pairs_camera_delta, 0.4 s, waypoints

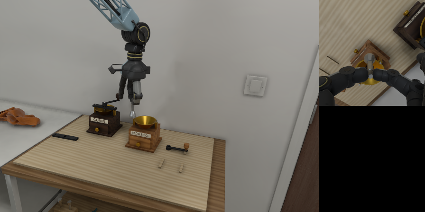R -110 -16 965, -8 93 36, -36 -36 86, 5, tips 0 -18 158, 30 95 176, 0 10 160, -30 96 176. Camera 550, 6 -93 -36

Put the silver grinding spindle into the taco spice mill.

position x=+54 y=-5 z=+18 rotation rx=-0.4 ry=+7.2 rz=+2.6 grip=-5 thumb thumb_x=+0 thumb_y=+6 thumb_z=-3 index index_x=+0 index_y=+0 index_z=+0 middle middle_x=+0 middle_y=-10 middle_z=-5
